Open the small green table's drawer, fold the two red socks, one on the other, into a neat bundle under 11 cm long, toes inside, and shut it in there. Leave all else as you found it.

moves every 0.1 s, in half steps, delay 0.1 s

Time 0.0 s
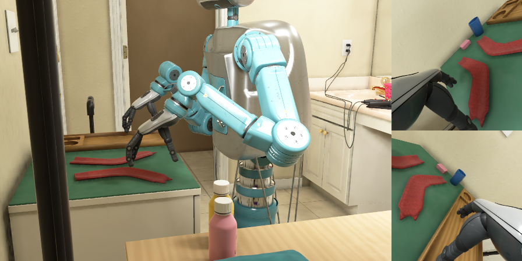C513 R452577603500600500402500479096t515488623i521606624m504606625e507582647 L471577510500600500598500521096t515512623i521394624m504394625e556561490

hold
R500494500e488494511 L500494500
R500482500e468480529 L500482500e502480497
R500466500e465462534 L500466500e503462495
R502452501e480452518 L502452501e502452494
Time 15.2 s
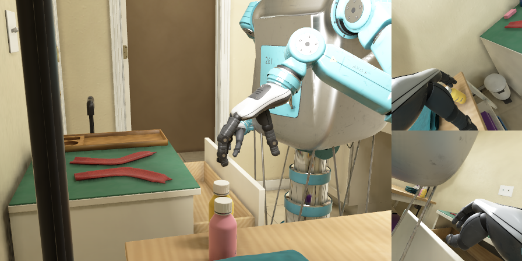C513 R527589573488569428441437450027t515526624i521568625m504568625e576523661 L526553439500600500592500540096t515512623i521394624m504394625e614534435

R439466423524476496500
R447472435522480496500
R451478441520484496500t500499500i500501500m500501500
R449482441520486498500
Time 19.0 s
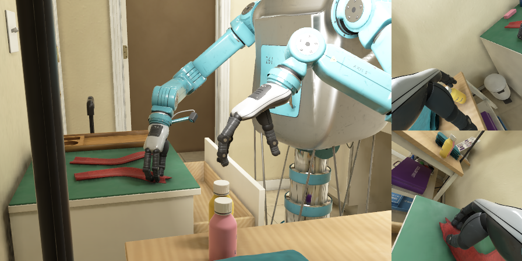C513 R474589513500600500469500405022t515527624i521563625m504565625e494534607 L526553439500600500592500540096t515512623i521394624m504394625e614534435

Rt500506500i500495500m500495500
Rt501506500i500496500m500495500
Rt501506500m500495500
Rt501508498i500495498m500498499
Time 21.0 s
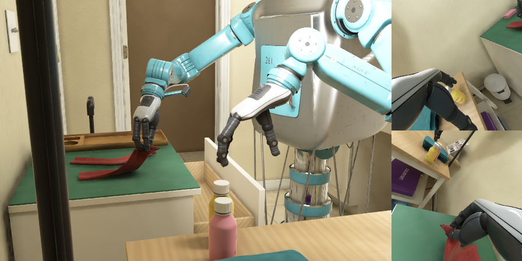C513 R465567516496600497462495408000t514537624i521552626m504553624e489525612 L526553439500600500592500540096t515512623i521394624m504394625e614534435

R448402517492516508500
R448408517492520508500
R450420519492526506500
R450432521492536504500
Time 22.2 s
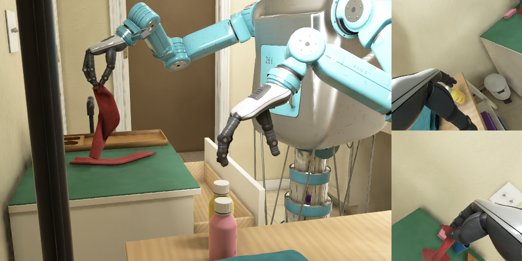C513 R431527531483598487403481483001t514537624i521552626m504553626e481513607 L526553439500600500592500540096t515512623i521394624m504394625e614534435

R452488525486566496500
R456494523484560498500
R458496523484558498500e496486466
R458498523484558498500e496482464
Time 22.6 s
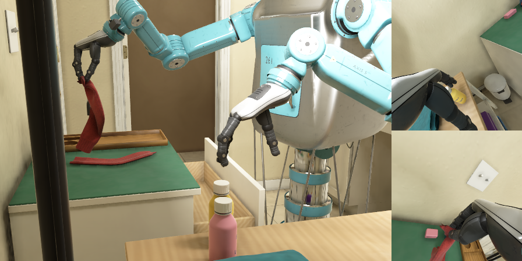C513 R420524537480597485407486533001t514537624i521552626m504553626e481511597 L526553439500600500592500540096t515512623i521394624m504394625e614534435

R458500523484558500500e499482460
R460502523484552500500
R464500520486542500500
R470500518490532500500
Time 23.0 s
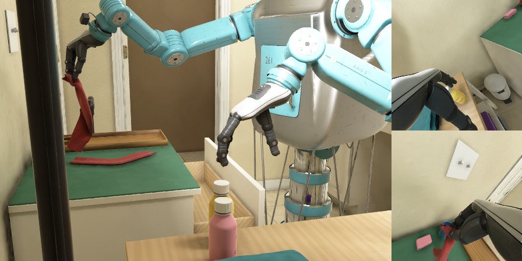C513 R411523542475595482428494570001t514537624i521552626m504553626e480507589 L526553439500600500592500540096t515512623i521394624m504394625e614534435

R472500516492524500500
R478500512494516500500
R488500506498508500500
hold
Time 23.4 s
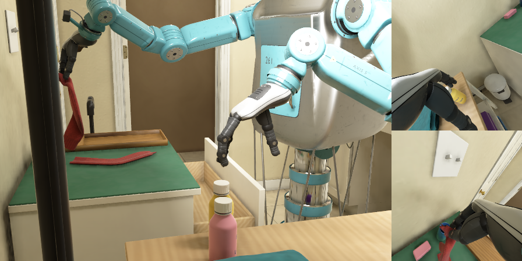C513 R405524545472594481443500582001t514537624i521552626m504553626e480503584 L526553439500600500592500540096t515512623i521394624m504394625e614534435

hold
hold
hold
hold
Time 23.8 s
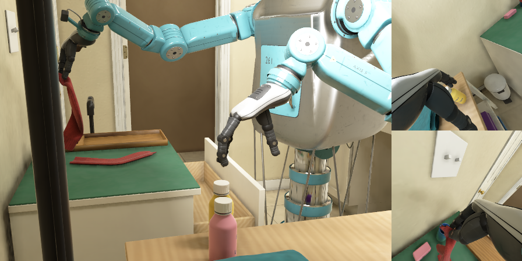C513 R404523545472594481444500583001t514537624i521552626m504553626e480503584 L526553439500600500592500540096t515512623i521394624m504394625e614534435

hold
hold
hold
hold
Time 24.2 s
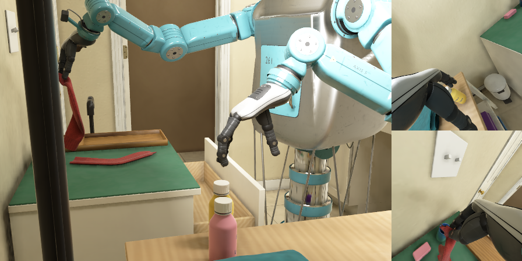C513 R404523545472594481444500583001t514537624i521552626m504553626e480503584 L526553439500600500592500540096t515512623i521394624m504394625e614534435

hold
hold
hold
hold
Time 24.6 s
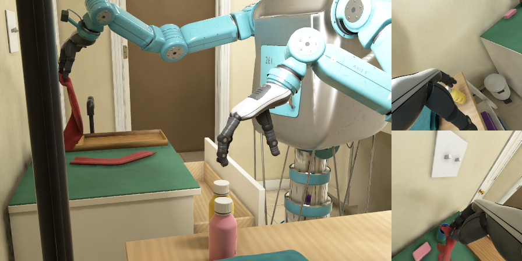C513 R404524545472594481444500583001t514537624i521552626m504553626e480503584 L526553439500600500592500540096t515512623i521394624m504394625e614534435

hold
hold
hold
hold
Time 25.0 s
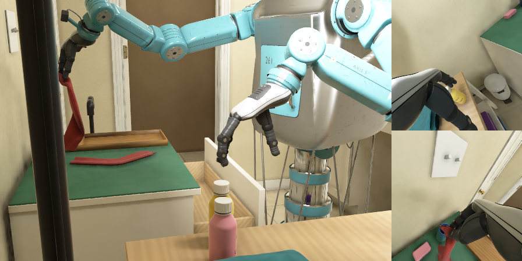C513 R404524545472594481444500583001t514537624i521552626m504553626e480503584 L526553439500600500592500540096t515512623i521394624m504394625e614534435

hold
hold
hold
hold
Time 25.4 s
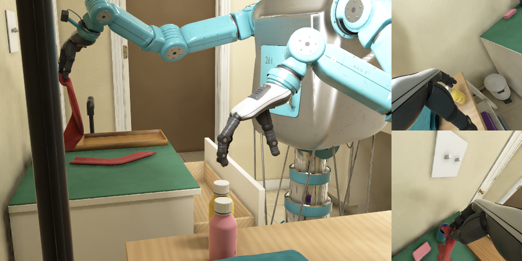C513 R404523545472594481444500583001t514537624i521552626m504553626e480503584 L526553439500600500592500540096t515512623i521394624m504394625e614534435

hold
hold
hold
hold
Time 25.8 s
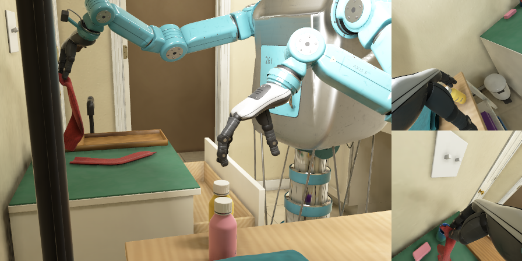C513 R404523545472594481444500583001t514537624i521552626m504553626e480503584 L526553439500600500592500540096t515512623i521394624m504394625e614534435

hold
hold
hold
hold
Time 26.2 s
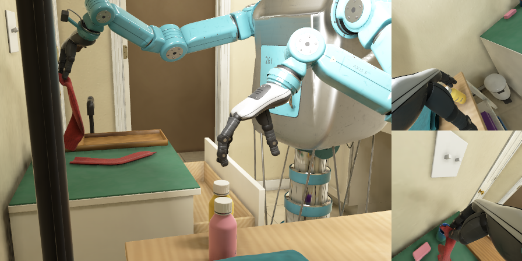C513 R404523545472594481444500583001t514537624i521552626m504553626e480503584 L526553439500600500592500540096t515512623i521394624m504394625e614534435

hold
hold
R502504502494512508500
R504510504490524514500
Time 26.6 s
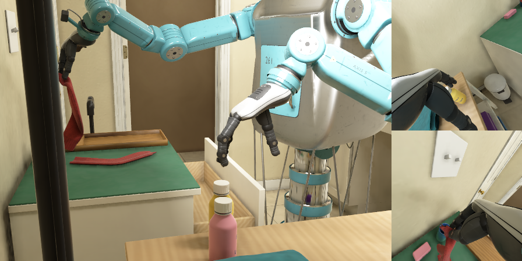C513 R404523545472594481444500583001t514537624i521552626m504553626e480503584 L526553439500600500592500540096t515512623i521394624m504394625e614534435

R504512506490530516500
R504510504490530516500
R506510504490530516500
R506512504490530516500
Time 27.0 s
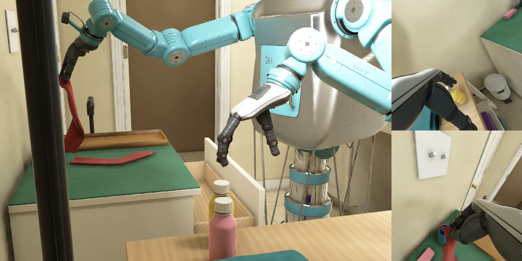C513 R405525546458589481461501592001t514537624i521552626m504553626e481507583 L526553439500600500592500540096t515512623i521394624m504394625e614534435

R504514504490530516500
R504512504490530516500
R504512504492530516500
R504512504492530516500
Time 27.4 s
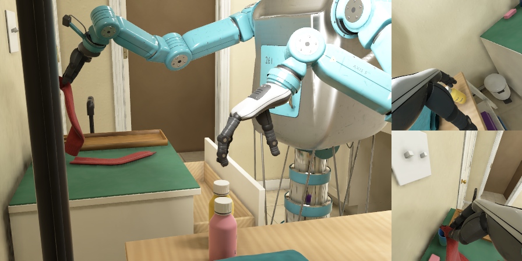C513 R405528547444582485482506598001t514537624i521552626m504553626e483510581 L526553439500600500592500540096t515512623i521394624m504394625e614534435

R504516506490530516500
R506522508490526516500
R512532518494516510500e506524516
R516542526498504506500
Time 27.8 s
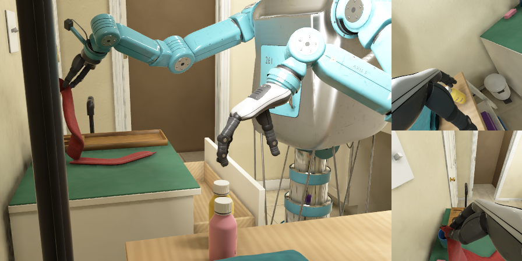C513 R406531549433573493502512599001t514537624i521552626m504553626e485512578 L526553439500600500592500540096t515512623i521394624m504394625e614534435

R520546536502498504500
R525546540502494506500
R532546534502490508500
R540550523502488510500
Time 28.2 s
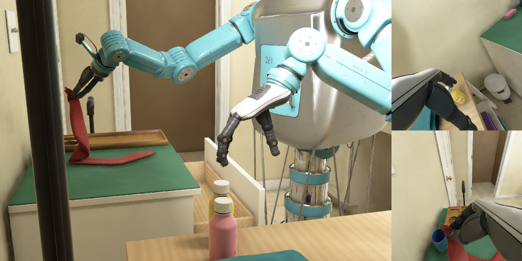C513 R410540556429570493502512599001t514537624i521552626m504553626e487522587 L526553439500600500592500540096t515512623i521394624m504394625e614534435

R548554503502486512500e546568535
R554554485504486514500e560574515
R556554477504486516500e566570507
R554554477504484518500e570562507
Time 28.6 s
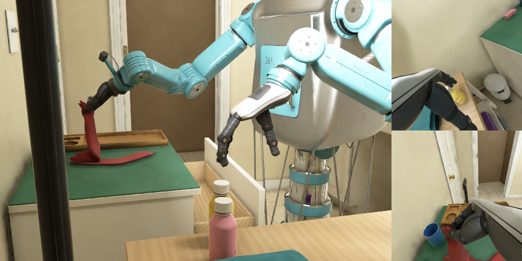C513 R420551557424564487491510599001t514537624i521552626m504553626e496536596 L526553439500600500592500540096t515512623i521394624m504394625e614534435

R556554477502484516500e576558507
R556554479502484516500e576552509
R554556489504484518500e566542527
R552556503504482518500
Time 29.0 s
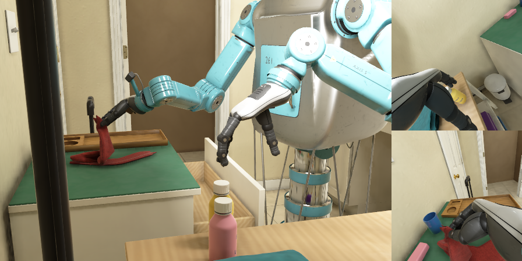C513 R431562552419555479478506597001t514537624i521552626m504553625e512549597 L526553439500600500592500540096t515512623i521394624m504394625e614534435

R548554519504482518500
R544552531504484516500
R540550537504484516500
R535548540502484516500
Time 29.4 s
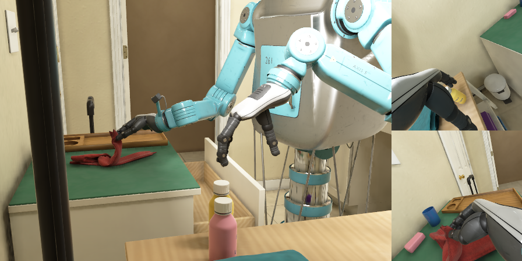C513 R442573555416545470466499594001t514537624i521552626m504553625e522554609 L526553439500600500592500540096t515512623i521394624m504394625e614534435

R535548544502484516500e547502561
R533548542502484516500e557504549
R530540536502486516500e576510527
R524532530502488512500e602518497
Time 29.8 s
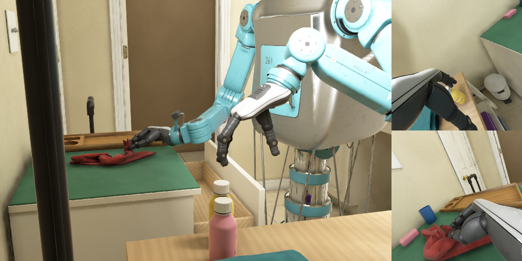C513 R449583563415535460455493589001t514537624i521552626m504553625e532554621 L526553439500600500592500540096t515512623i521394624m504394625e614534435

R516522518502494506500e580516485
R508510510e534506490
hold
hold
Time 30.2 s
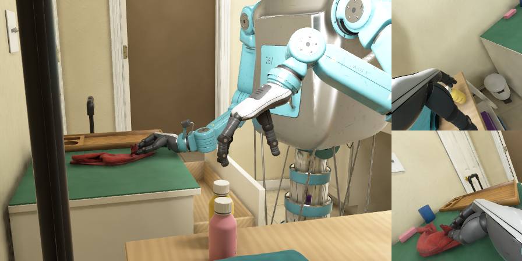C513 R453587567416531456451489586001t515537624i521552626m504553625e547557621 L526553439500600500592500540096t515512623i521394624m504394625e614534435

hold
Rt501499500i500502500m500503500
Rt501494500i500509500m500509500
Rt500490500i500515500m500514500
Rt500490500i500515500m500512500
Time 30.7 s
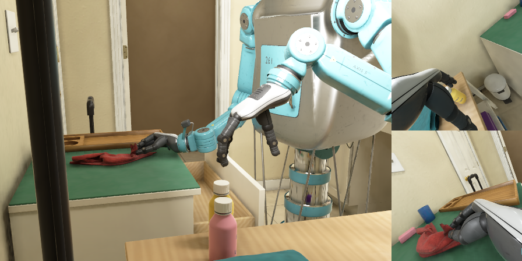C513 R453587567416531456451489587005t515535624i521554626m504556625e547557621 L526553439500600500592500540096t515512623i521394624m504394625e614534435

Ri500509500
hold
hold
hold
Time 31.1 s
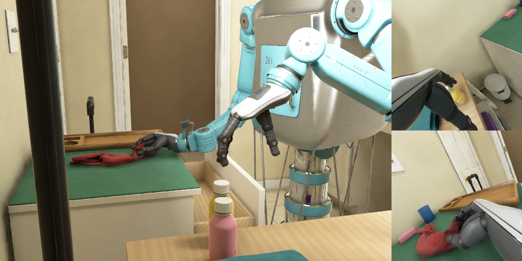C513 R453587567416531456451489587027t515526624i521568626m504568625e547557620 L526553439500600500592500540096t515512623i521394624m504394625e614534435

hold
hold
R512488506
R526474512502498500500
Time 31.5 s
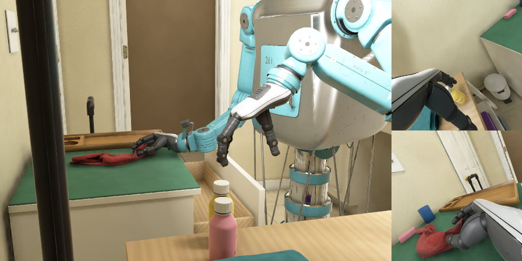C513 R453587567416531456451489587027t515526624i521568626m504568625e547557620 L526553439500600500592500540096t515512623i521394624m504394625e614534435

R520466512512488496500
R504460506526476490500
R488460498536464486500
R476462492542458483500e443462569
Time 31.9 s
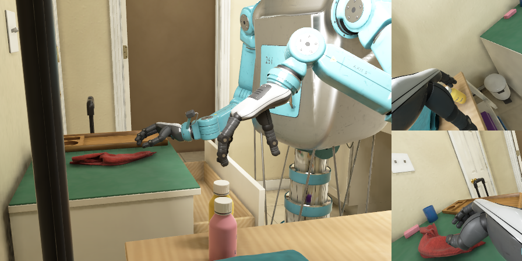C513 R456580569423541451440481578028t515525624i521568626m504568625e549554629 L526553439500600500592500540096t515512623i521394624m504394625e614534435

R472466490544456483500e423454567
R472470488546454483500t500499500i500501500m500501500e415446559
R474478486546456483500t500496500i500504500m500504500e413442545
R476486482546456483500
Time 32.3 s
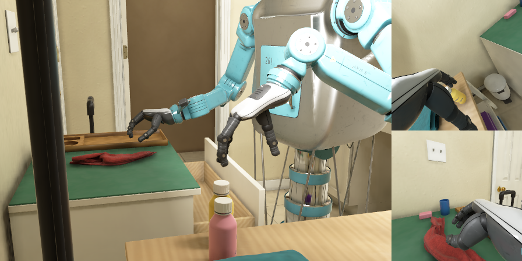C513 R451574566447567448417470546028t515525624i521569626m504569625e534545643 L526553439500600500592500540096t515512623i521394624m504394625e614534435

R478498480546456481500
R480506478546454481500
R482510478544456481500
R482510478544456481500
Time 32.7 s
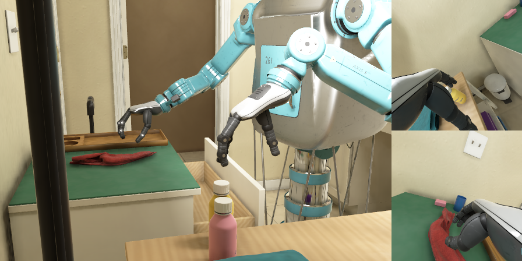C513 R447575562473588461404473506035t515522624i521572626m504572625e517534646 L526553439500600500592500540096t515512623i521394624m504394625e614534435

R482510476546456481500
R482510474546456483500
R484510476540458483500
R488510480534464484500
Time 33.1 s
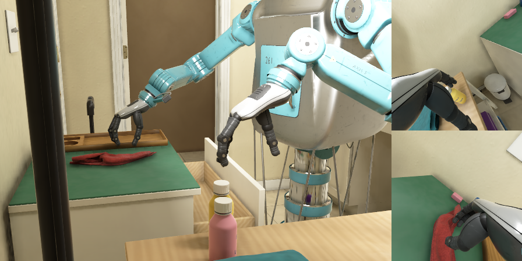C513 R444577558494599487405490469035t515522624i521572626m504572625e503527640 L526553439500600500592500540096t515512623i521394624m504394625e614534435

R494506488522478490500
R498502494
hold
hold
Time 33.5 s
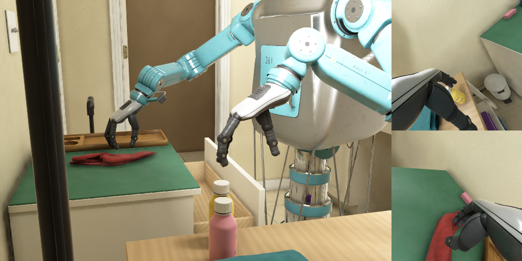C513 R443579556500600500410500456035t515522624i521572626m504572625e496524633 L526553439500600500592500540096t515512623i521394624m504394625e614534435

R494516494500502500500
R490532490500504500500
R492540492500504500500
R496540496
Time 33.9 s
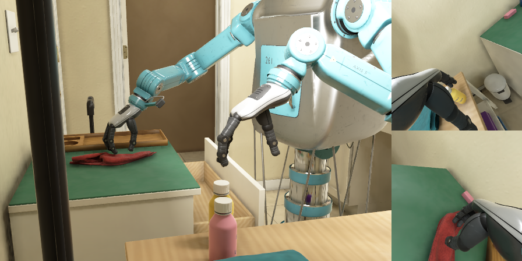C513 R442583555501600500409501458035t515522624i521572626m504572625e496526631 L526553439500600500592500540096t515512623i521394624m504394625e614534435

R498538500e502510492
R500532498e502506494
R500518500
Rt500504500i500497500m500498500
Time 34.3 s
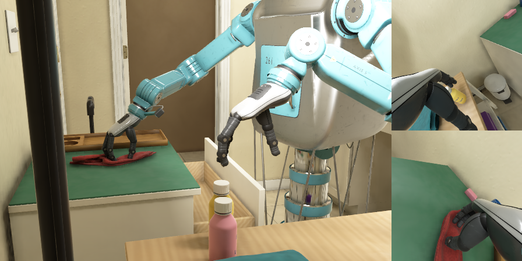C513 R441589554500600499409500458035t515521624i521571625m504571625e497528629 L526552439500600500592500540096t515512623i521394624m504394625e614534435

Rt500506500i500495500m500496500
hold
Rt501506500i500494500m500496501
Rt501505500i500494500m500496501
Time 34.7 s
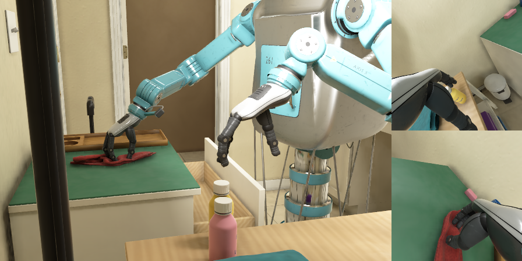C513 R441589554500600499409499458028t514525624i521567626m504568625e497528629 L526553439500600500592500540096t515512623i521394624m504394625e614534435

Rt501505500i500494500m500496500
Rt501505500i500494500m500495500
Rt500505500i500493500m500495500
Rt500505500i500494500m500495500
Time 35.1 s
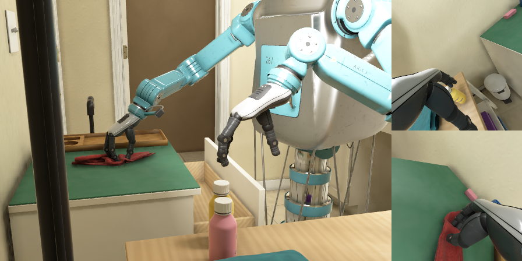C513 R441589554500600499409499458018t515529625i521561626m504562625e497528629 L526553439500600500592500540096t515512623i521394624m504394625e614534435

Rt500506500m500495500
Rt500506499m500496500
Rt500503499i500497499m499500500
Rt502514495i500488496m500496498
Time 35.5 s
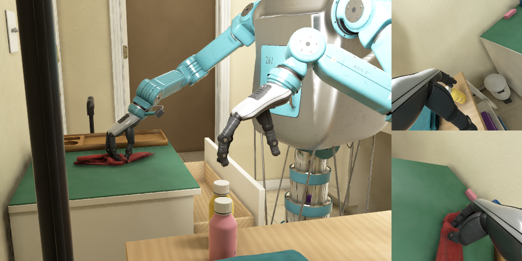C513 R441589554500600499409499458008t515534625i521557626m504557625e497528629 L526553439500600500592500540096t515512623i521394624m504394625e614534435

Rt503524490i499482492m500493496
Rt504527488i499481491m501491496
Rt503526489i499482492m501493497
Rt504525489i500483492
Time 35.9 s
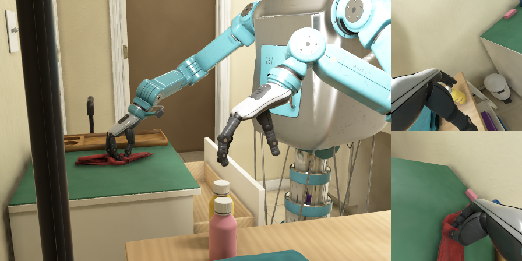C513 R441589554500600499409499458002t514537623i519553625m504555624e497529629 L526553439500600500592500540096t515512623i521394624m504394625e614534435

Rt504523491i502484493m500495498
Rt504521492i503485494
R502510504t503518494i500487495m500496499
R504496502t502516494i496490496
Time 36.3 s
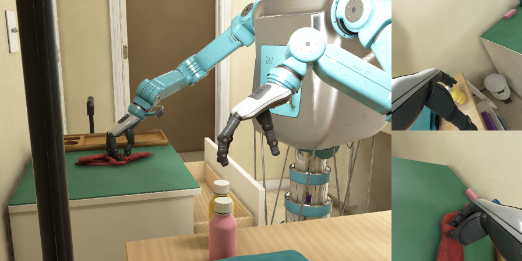C513 R441589554500600499409500458001t515537623i524552625m504555624e497528629 L526553439500600500592500540096t515512623i521394624m504394625e614534435

R504476504t502514496i497491497m500497499
R504452504500498500500t502511497i499492497
R506438504500494500500t502509498i499493498m500498500
R510428506500484500500t502507498i500494498
